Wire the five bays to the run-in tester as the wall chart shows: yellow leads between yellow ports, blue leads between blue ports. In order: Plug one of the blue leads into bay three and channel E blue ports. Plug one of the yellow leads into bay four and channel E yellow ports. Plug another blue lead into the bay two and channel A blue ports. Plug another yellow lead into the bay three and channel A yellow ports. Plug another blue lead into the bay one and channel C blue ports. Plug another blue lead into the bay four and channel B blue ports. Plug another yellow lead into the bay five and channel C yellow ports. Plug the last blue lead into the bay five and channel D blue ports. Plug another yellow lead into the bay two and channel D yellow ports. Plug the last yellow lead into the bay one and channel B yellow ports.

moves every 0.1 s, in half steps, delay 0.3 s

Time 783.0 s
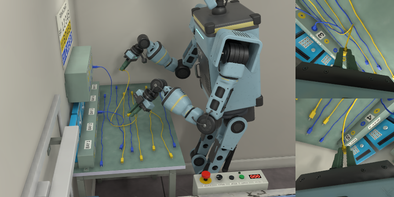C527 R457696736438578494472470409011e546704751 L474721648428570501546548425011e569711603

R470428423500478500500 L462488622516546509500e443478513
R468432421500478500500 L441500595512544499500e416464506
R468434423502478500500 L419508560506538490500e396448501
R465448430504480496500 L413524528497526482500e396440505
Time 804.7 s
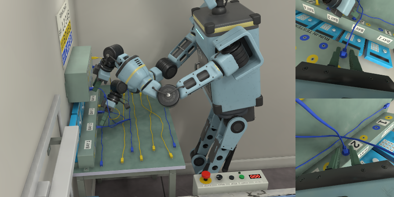C527 R438732634456575450508448415026e527690706 L436676625451585518509526404026e521670583

R585438512501534518500e567548517 L564512463509468516500
R597442523499538520500e567544523 L558530459509462516500
R594452543497540518500e571542523 L546548458505460514500
R575464566497540514500e573538520 L532564456502456510500
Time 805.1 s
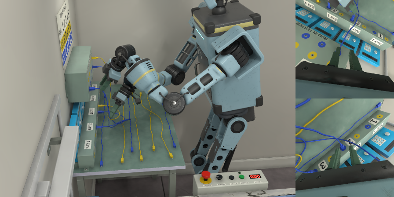C527 R452720635441570460499449414026e540701710 L447674619441580514521532407026e531680576

R548474590494542510500e565530525 L522570457500456504500
R522486617494542506500e554524537 L518568459498456500500
R505496634494542500500e542518544 L518566461498454496500
R499498638494542496500e532512538 L518566463498454492500
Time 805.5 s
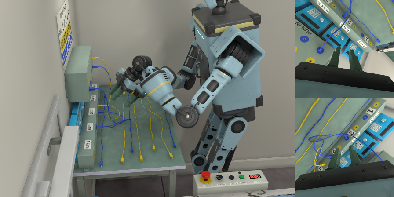C527 R471710646424561478481446418026e556709715 L457686610433574496546538420026e543692574

R499496638494542490500e524508531 L516564461497456488500
R499498638495542484500e511504521 L516562459499456484500
R497502636497542480500e499500512 L514558457501458484500
R492510631497542474500e484498505 L512556455501458482500
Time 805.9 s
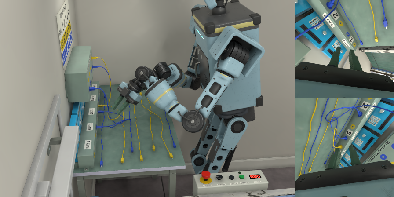C527 R473707675420560499457442431026e563712724 L460700601441576473572534439026e548696577

R484526623499542470500e468492500 L512558453501458480500
R469548610500542466500e454488498 L512556453503460480500
R459564600502542464500 L512554453505462480500
R456570592504538462500 L512550457505466480500
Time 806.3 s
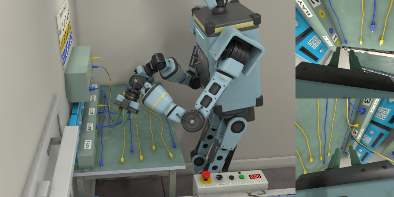C527 R472708704434573520429449451026e561712726 L463713591463583458591523466026e546697582

R460566584506534464500 L510546463503470482500
R464556574506532468500 L508540466503474486500
R471546559507526474500 L507532472503478488500
R480530541505516482500 L505522482502486492500
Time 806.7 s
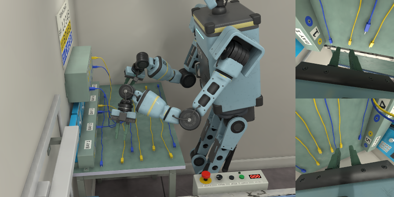C527 R463722726465586538407473476026e547707726 L466725581489588454599509494026e543696585

R489518527503510488500 L504512490502492496500
hold
R500502502
L500500500500500500500
